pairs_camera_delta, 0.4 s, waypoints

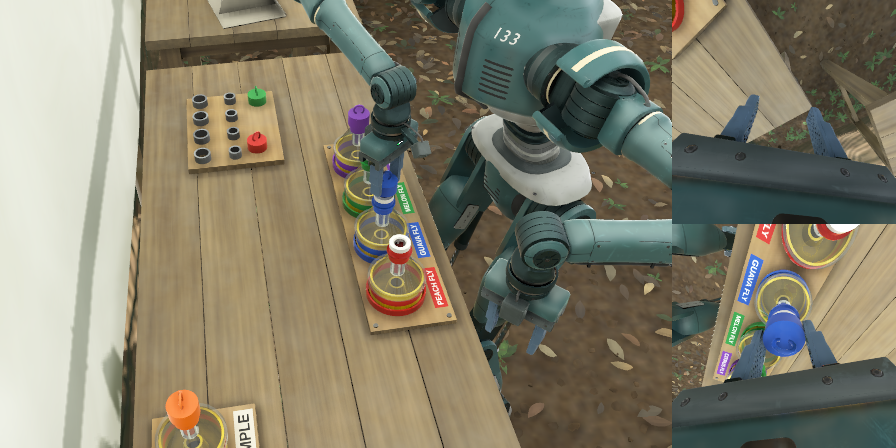R 93 -79 1303, -1 71 71, -67 52 -53, 45. L 270 168 1066, -1 70 71, 80 43 -42, 59. Base. Camera 1053, 0 -70 -71

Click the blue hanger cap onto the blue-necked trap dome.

R: position x=-2 y=+3 z=+4 grip=-10 | L: position x=+0 y=+0 z=+0 rotation rx=+0.0 ry=+0.1 rz=+0.1 | base forward=+0 left=+0 turn_left=+0.0
